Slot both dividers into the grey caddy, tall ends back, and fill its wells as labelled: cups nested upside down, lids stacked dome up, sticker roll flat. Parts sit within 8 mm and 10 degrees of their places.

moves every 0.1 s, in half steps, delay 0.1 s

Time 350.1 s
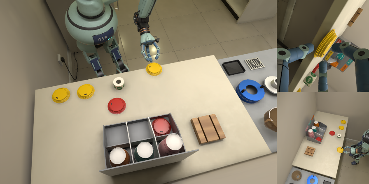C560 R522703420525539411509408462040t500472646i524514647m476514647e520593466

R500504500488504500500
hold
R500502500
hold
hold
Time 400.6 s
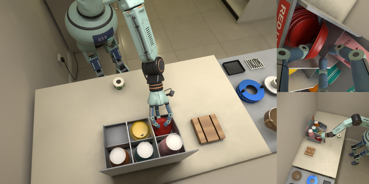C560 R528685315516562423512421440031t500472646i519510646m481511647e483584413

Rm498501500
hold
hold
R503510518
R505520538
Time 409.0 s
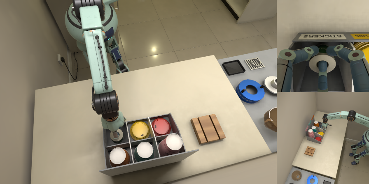C560 R477695311502600493595496469028t500479646i517510645m478513647e458601394

Ri503501501
hold
hold
hold
R500478500
R499456506t500493500i506504500m495503500
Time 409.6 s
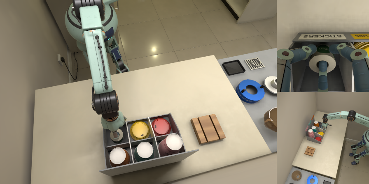C560 R477693311502600493595496469029t500477646i519511646m480512647e458600395

R493446528t500481500i516510500m485509500
R487446553502500501500t500471500i525515500m475514500
R484446574t500468500i529516500m471516500
R481448586504500500500
R480450593
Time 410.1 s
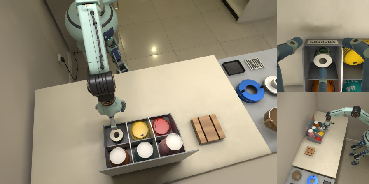C560 R473677328502600494595496469103t500439647i551529647m448529647e456576405

R480454593502500501500t500497500
R480454593
R481458586500500500500t500497500i503502500m497502500
R484466570t500484500i513508500m487508500
R488476551t500482500i516510500m484510500
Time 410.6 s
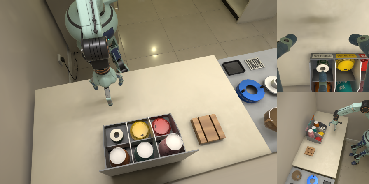C560 R469667349502600493595495469118t500432647i558533647m442533647e453555423

R494488526502500501500t500488500i513508499m487508499
Rt500495500i506504500
Rt500497500i502501500m498501500
hold
hold
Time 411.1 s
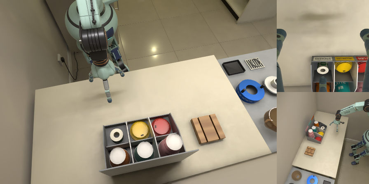C560 R468666352502600493595496469142t500417647i571541646m429541646e452553426

Rt500501500
Rt500501500
hold
hold
hold
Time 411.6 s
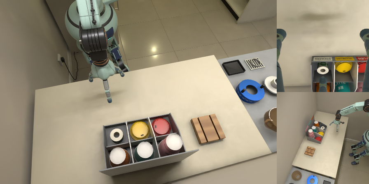C560 R468666352502600494595496469142t500418647i571541647m429541647e452553426

hold
hold
hold
hold
hold
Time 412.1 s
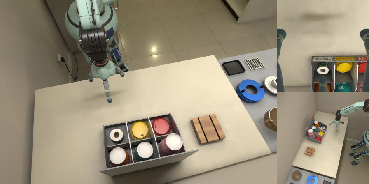C560 R468666352502600494595496469142t500418647i571541647m429541647e452553426

done
